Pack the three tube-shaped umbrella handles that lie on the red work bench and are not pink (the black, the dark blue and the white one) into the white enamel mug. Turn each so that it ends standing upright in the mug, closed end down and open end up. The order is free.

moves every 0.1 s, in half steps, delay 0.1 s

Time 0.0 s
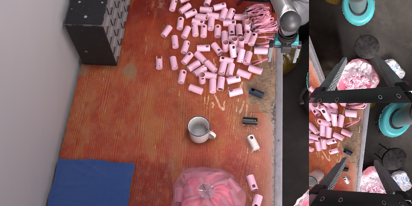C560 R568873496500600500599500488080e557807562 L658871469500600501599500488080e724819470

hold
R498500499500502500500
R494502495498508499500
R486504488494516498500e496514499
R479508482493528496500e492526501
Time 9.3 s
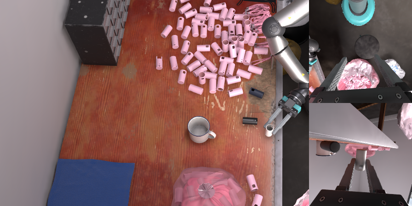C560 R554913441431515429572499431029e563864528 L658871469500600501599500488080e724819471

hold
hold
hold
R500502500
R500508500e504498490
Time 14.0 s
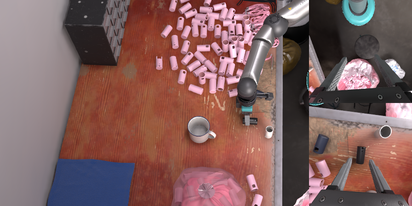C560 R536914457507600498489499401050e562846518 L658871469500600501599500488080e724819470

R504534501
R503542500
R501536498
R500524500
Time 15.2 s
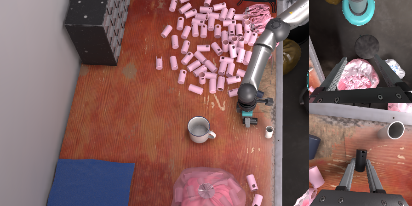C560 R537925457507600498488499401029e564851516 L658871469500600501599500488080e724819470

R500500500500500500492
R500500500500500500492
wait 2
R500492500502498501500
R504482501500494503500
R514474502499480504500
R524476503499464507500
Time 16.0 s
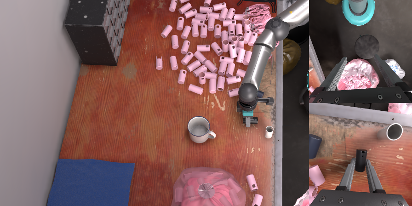C560 R537923457506600499490499400028e563850518 L658871468500600501599500488080e724819470

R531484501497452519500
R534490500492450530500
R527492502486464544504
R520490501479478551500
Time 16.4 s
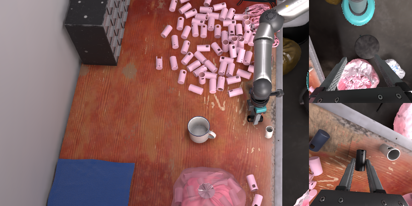C560 R543919458492600496523498403029e558848526 L658871469500600501599500488080e724819470

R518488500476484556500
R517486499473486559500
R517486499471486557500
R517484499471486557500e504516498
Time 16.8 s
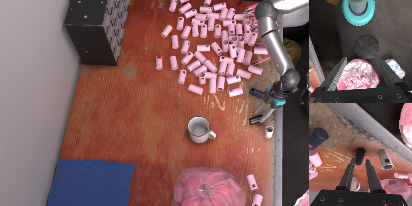C560 R547916458454585475538494408029e555847535 L658871469500600501599500488080e724819470

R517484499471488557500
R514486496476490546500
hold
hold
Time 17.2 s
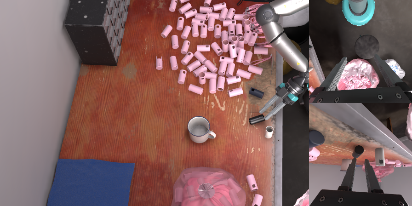C560 R551913458429554456549494413023e557852534 L658871469500600501599500488080e724819470

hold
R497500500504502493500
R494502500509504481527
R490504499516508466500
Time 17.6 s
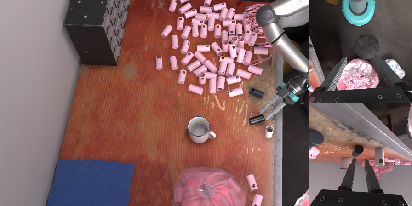C560 R550913458429554456549494413023e557852534 L658871469500600501599500488080e724819470

R487504499522510453500
R487502499526510446500
R486502501527510444500
R487502499526512443500
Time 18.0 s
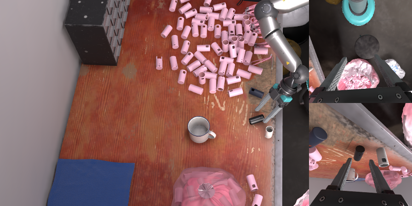C560 R548914458448580471541493409050e555846536 L658871469500600501599500488080e724819470

R489502498526512443500
R490502499526510446500
R490502499522510450500
R493502499517508462500
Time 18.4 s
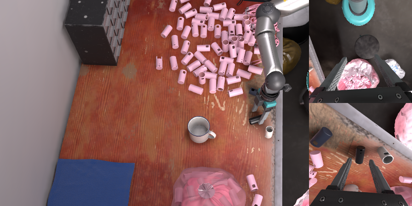C560 R545914458485599492530497405050e556845529 L658871469500600501599500488080e724819471

R497500500512504474500
hold
hold
R497502503502500501500
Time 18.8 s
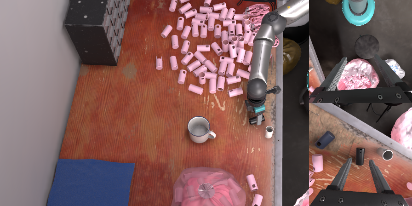C560 R544914457507600501526499404050e560847521 L658871468500600501599500488080e724819471

hold
hold
R498510499500496500500
R498522499500490500500
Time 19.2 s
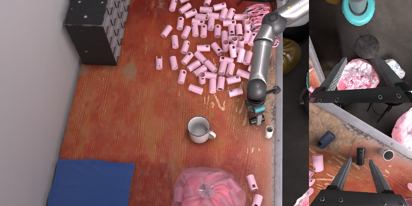C560 R544914458507600502527500404050e560847520 L658871469500600501599500488080e724819470

R498536499500490500500
R498542499
R500536500500498500500
R500524500
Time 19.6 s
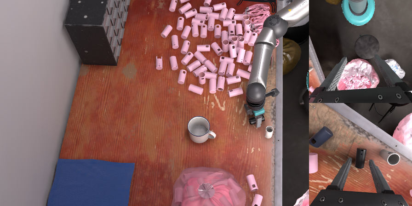C560 R544921457507600502532500405050e562850519 L658871469500600501599500488080e724819470

R500512500
hold
hold
R500500500500500500475
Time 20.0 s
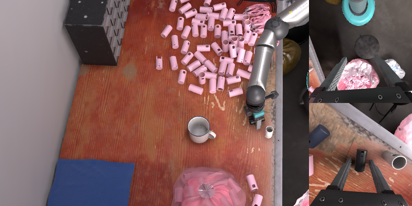C560 R544925457507600502532500405050e563851518 L658871469500600501599500488080e724819470

hold
hold
hold
hold
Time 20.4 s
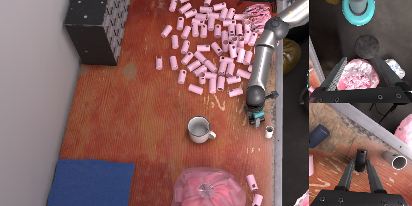C560 R544925457507600502532500405029e563851518 L658871469500600501599500488080e724819470

R500500500500500500495
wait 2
R500490500499500502500
R500480500499500504500
R501472498493498515500
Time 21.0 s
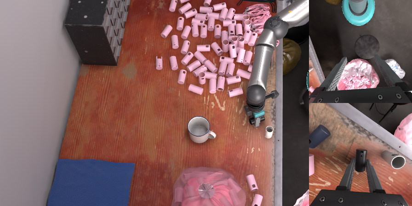C560 R544924457506600502532500405028e562851519 L658871469500600501599500488080e724819470

R506472500486494528500e470474553
R509478502479492540500
R511484502475492547500
R516488500474492551500
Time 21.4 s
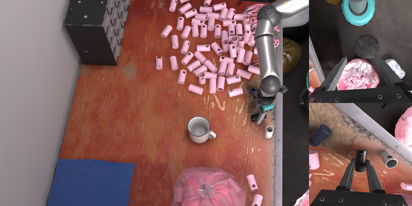C560 R545918457481598489537497407028e557846529 L658871469500600501599500488080e724819470

R516488500471490554500
R517486502470488559500
R518484500469490560500
R518482497467490559500
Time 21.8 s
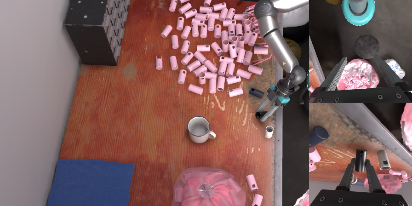C560 R548915458444576467546495411028e555846536 L658871469500600501599500488080e724819470

R517482499469490560500
R518484500467490562500
R520484501467490562500e528554471
R519492503474490551500
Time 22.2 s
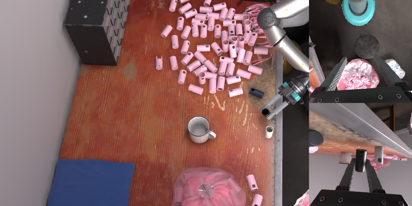C560 R552912458422535448554496416028e558856533 L658871469500600501599500488080e724819470

R516504500479492540500
R510518501487496524500
R504524501496498510500
R500520500
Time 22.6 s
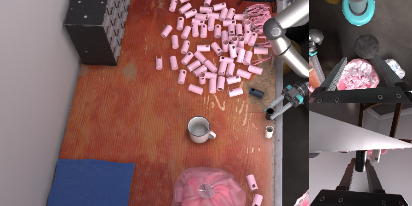C560 R555914459419507442558500419028e564866529 L658871469500600501599500488080e724819470

R500514500500500500500
R500508500
hold
hold
